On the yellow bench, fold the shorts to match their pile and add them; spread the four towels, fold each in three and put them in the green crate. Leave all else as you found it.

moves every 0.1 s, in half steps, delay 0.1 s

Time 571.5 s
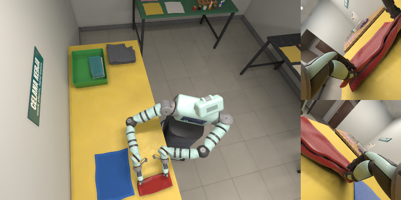C560 R516874279508594467521466408003t513529605i518544606m503545605e492840386 L562876292507594467479534592000t512467604i519456606m503456605e626822327

hold
hold
hold
Le500512502
Le509542505
Le512566512
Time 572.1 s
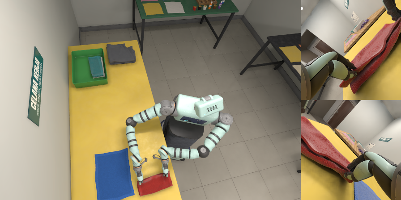C560 R516874279508594467521466408003t513529605i518544606m503545605e492840386 L562875292508594467479534592000t512467604i519456606m503456605e626822327

Le510572521
L504496501e507568527
Le501562530
L505500503t502489496i498509497m500501499
R502494502 L503504504t501501499i499498499m500493500
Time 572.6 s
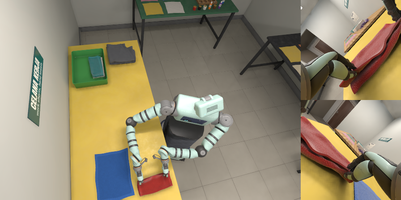C560 R516874279508594467521466408003t513529605i518544606m503545605e492840386 L562874292508594468479533592000t512467604i519456606m503456605e629840333

R504488501 L501504506t501513500i499486500m500485501
R504484501 L502504510t501516500i499481500m500484501
R504482501 L500502514t501516500i499483499e494494503
R506482501 L498500514t500508500i500493499e492488501
R506484499 L498498514e492490501
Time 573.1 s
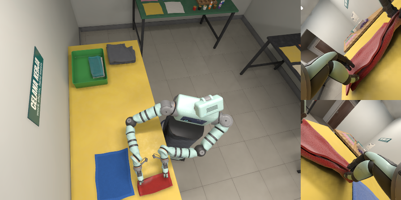C560 R516872279508594467521466408003t513529605i518544606m503545605e491839386 L561876293508594467479534592028t513480604i518440606m503440606e628841334

R506484499 L496498515e490490502
R506482499 L496496513e490488502
R506482499 L496496511e490488502
R506482501 L495498509498500500500e488488502
R506482501 L497500505496500499500e488486502
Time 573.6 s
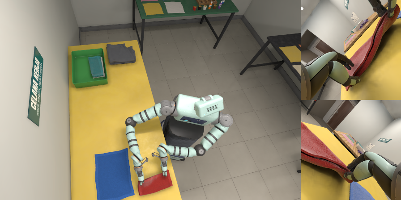C560 R517868278508594467521466408003t513529605i518544606m503545605e491837385 L560877296508594467479534592033t513484604i518438605m503438606e626839334

R506482501 L496500503496500499500e489486504
R508482499 L496500503496500499500e487486506
R508482499 L496500503494500499500e487486506
R508484501 L494502503e487488506
R506484501 L496500503496500501500e489492506
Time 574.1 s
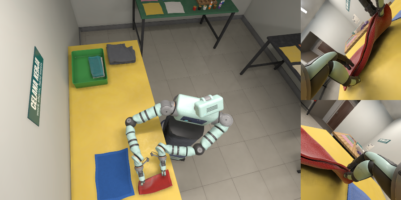C560 R518864278508594467521466408003t513529605i518544606m503545605e491836384 L558878297509592463480539590033t513484604i518438605m503438606e623836335

R504486499 L500498502
R504490501
hold
hold
hold
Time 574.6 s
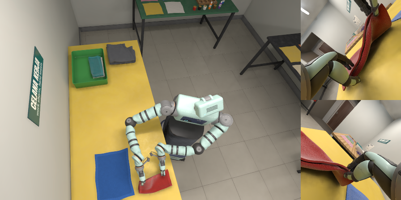C560 R519862277508594467521466408003t513529605i518544606m503545605e491835384 L557878297509592461479540589033t513484604i518438605m503438606e622835336

R504494501 L502496500500502500500t500502500i500497500m500497499
R506490499 L502496498498504498500e498488498
R508486499 L501496496496504499500t500502500e495484497
R508482499 L501496496496504501500e495486497
R508482499 L501498496496504501500t500501500
R510482498 L501496494494506499500
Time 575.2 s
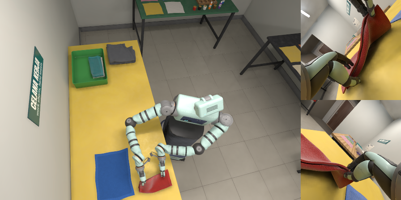C560 R520860277508594467521466408003t513529605i518544606m503545605e491834383 L556878295508591459482542589037t513485604i518435605m503436605e622832335

R510484498 L501498494496506499500
R510482498 L503498493496504499500
R510482496 L503498495496504499500
R510484496 L503496495496504501500
R508488499 L503496495496502501500
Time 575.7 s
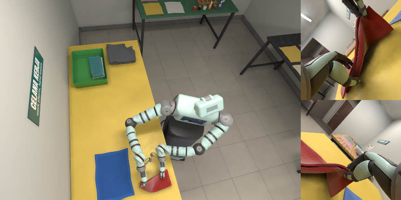C560 R522856276508594467521466408003t513529605i518544606m503545605e491833381 L556878293507589454487546588038t513486604i518435605m503435605e623832334

R508490501
R506492501 L502496502498502500500
hold
L504496501500500500500
hold
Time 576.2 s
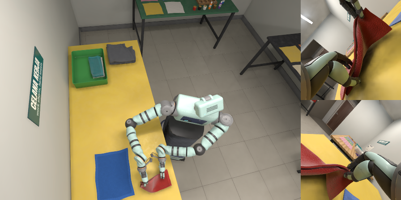C560 R523854275508594467521466408003t513529605i518544606m503545605e491832380 L556878292507588452489548587038t513486604i518435605m503435605e623832333

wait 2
L504498497
L503498493
L505498491
L505498491
hold
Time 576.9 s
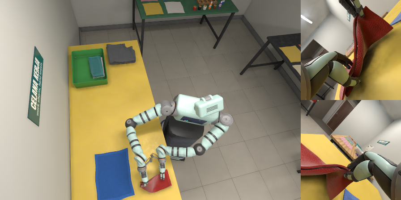C560 R523855275508594467521466408003t513529605i518544606m503545605e491832380 L556879290507588452489548587038t513486604i518435605m503435605e623832333

hold
hold
L504498501t500497500i500503500m501503500
L504500499t500495500i500505500m501504500
L504500497
Lt500496500i500505500m500504500
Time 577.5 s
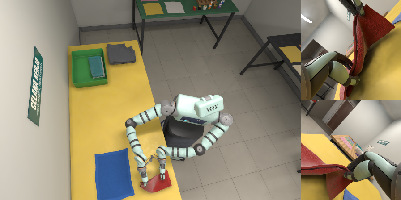C560 R523855275508594467521466408003t513529605i518544606m503545605e491832380 L556879289507588452488548587031t513482604i518438605m504438605e623832333

L504498499t500496500i500505500m500504500
L504498499i500505500m500504500
Lt500496500i500505500m500504500
Lt500496500i500505500m500504500
Lt500496500i500505500m500504500
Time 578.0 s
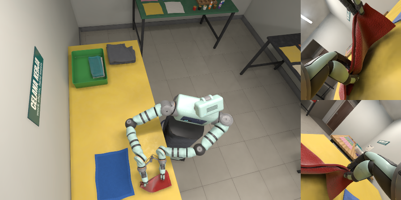C560 R523855275508594467521466408003t513529605i518544606m503545605e491832380 L556879288507588452488548587020t513478604i518445605m504444605e623832333

Lt500496500i500505500m500504500
Lt500496500i500506500m500504500
Lt500496500i500506500m500504500
Lt500495500i500507499m500504500
Lt500495500i499508499m500505500
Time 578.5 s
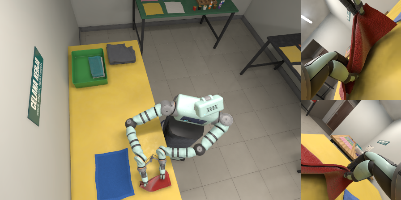C560 R523855275508594467521466408003t513529605i518544606m503545605e491832380 L556879288507588452488548587011t513474605i518450606m504449605e623832333

Lt500494500i499508499m500505500
Lt500498499i499503499m500506500
Li500503498m500506499
Lm500507499
Lt500496499i500501499m500507499
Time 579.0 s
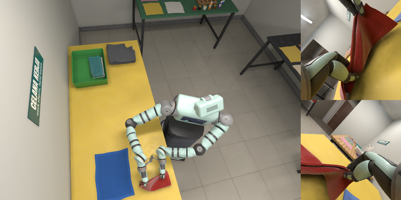C560 R523855275508594467521466408003t513529605i518544606m503545605e491832380 L556879288507588452488548587009t513476605i518455606m504454606e623832333

Li500500499m500507499
Lt500494499i500504499m500503499
Lt501488497i499509497m500504497
Lt501483495i499513495m500506496
Lt501480494i498514494m500507496
hold
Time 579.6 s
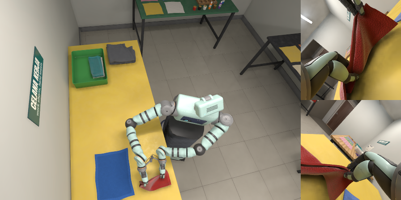C560 R523855275508594467521466408003t513529605i518544606m503545605e491832380 L556879288507588452488548587006t513475605i518457606m503456606e623832333

Li496512495
Li494510496
Lt501481494
hold
Li496511495
hold
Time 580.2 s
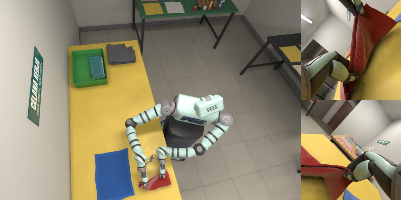C560 R523855275508594467521466408003t513529605i518544606m503545605e491832380 L556879288507588452488548587005t513475605i521459605m503456606e623832333

L506494499
R501494504 L512484498
R499492506 L517470495502498502500
R501490508 L521454490e518476473
R503490506498502500500 L522444488502500500500m501506497e517456469
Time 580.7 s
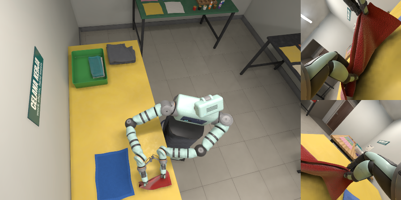C560 R523854276508594467521466408003t513529605i518544606m503545605e491832380 L558876288506588453488547587005t510476605i515459605m503457606e626831331

R503488504 L520440488504498499500e516452473
R502484502500500500500 L518440487504498501500e514462477
R504480497502496498500 L514440487504500501500e517468481
R505476493 L512438488
R505474491500496498500 L512438490504502499500
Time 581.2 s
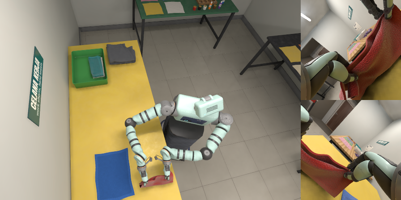C560 R523851276509594467521466409003t513529605i518544606m503545605e491830380 L562861284506590456487544589005t510476605i515459605m503457606e631820323

R506470487500494498500 L512438488
R507468483500494498500 L512440486502500502500
R509466480 L513442482504502501500
R513464480500502498500 L518446475502506500500
R516462477502504498500 L523452470502508500500e528468483
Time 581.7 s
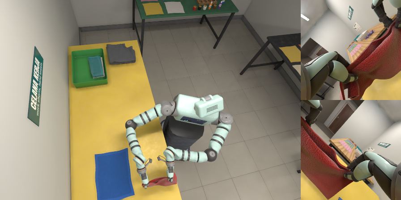C560 R524844271512594467524465409003t513529605i518544606m503545605e492827375 L565845279505591460488541591005t510476605i515459605m503458606e636812319

R520462472500506498500 L527458465502508500500e532474483
R525462469500508498500 L528462461500510500500e534490484
R525464469500508498500 L527464457500510502500
R527464469500506498500 L529468457502508502500
R529468469500506498500 L529472457502508500500
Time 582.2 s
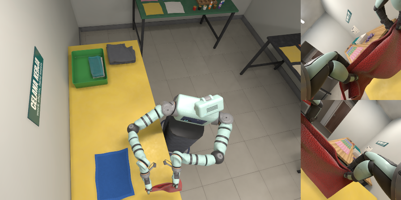C560 R529834263512594467518466408003t513529605i518544606m503545605e497823365 L571834268501592461496539592005t511476605i515459605m503458606e645806314

R529466469500506498500 L529470457500508500500
R529468469500506498500 L531470456500508500500
R531470468500506498500 L533472454500508500500
R531470470500506500500 L531472454500508502500
R531470470498506500500t502517494 L531472456500508502500
